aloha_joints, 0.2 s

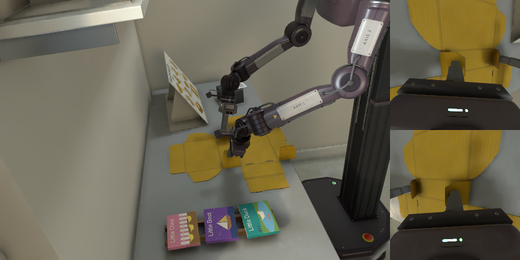R joints 11 0 -4 56 -34 -43 28, 518 -80 53, 27 41 -87, 14 -91 -39, 0. L joints 17 15 -27 56 -39 -28 55, 516 104 52, 28 -41 -87, -12 -91 39, 0. Torso joints 918. Base. Camera 616 1132 850, 2 -84 -54, -99 6 -13
[0.293, 0.267, -0.477, 0.982, -0.675, -0.490, 0.956, 0.00, 0.199, 0.002, -0.067, 0.977, -0.586, -0.751, 0.484, 0.00, 0.918, 0.000, 0.000, 0.000]

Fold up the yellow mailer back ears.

[0.319, 0.212, -0.511, 0.890, -0.611, -0.461, 0.914, 0.00, 0.234, -0.023, -0.109, 0.875, -0.513, -0.690, 0.447, 0.00, 0.918, 0.000, 0.000, 0.000]
